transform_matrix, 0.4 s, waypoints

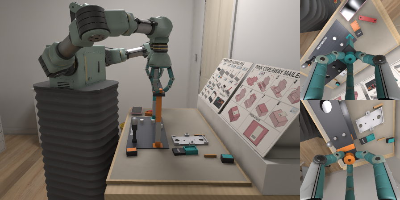R 503 -145 278, 0 0 -100, 83 -55 0, 34, tips 0 -25 147, 21 12 147, -22 12 146. L 391 195 278, 0 0 -100, -4 100 0, 29, tips 0 24 147, 19 -12 146, -18 -10 146. Base. Camera 712 -986 455, -28 93 -25, 96 29 1
right matrix: 0.551 0.835 0.001 0.503 0.835 -0.551 -0.002 -0.145 -0.001 0.002 -1.000 0.278; gripper: 0.034; thumb: 0.000 -0.025 0.147; index: 0.021 0.012 0.147; middle: -0.022 0.012 0.146
left matrix: -0.999 -0.036 0.001 0.391 -0.036 0.999 0.004 0.195 -0.001 0.004 -1.000 0.278; gripper: 0.029; thumb: 0.000 0.024 0.147; index: 0.019 -0.012 0.146; middle: -0.018 -0.010 0.146
base: 0.000 0.000 0.000

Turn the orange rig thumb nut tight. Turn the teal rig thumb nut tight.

right matrix: -0.043 0.999 0.001 0.502 0.999 0.043 -0.002 -0.145 -0.002 0.001 -1.000 0.278; gripper: 0.033; middle: -0.021 0.012 0.147
left matrix: -0.796 -0.606 -0.002 0.391 -0.606 0.796 0.004 0.195 0.000 0.004 -1.000 0.278; gripper: 0.031; index: 0.021 -0.012 0.147; middle: -0.020 -0.011 0.146
base: 0.000 0.000 -0.001
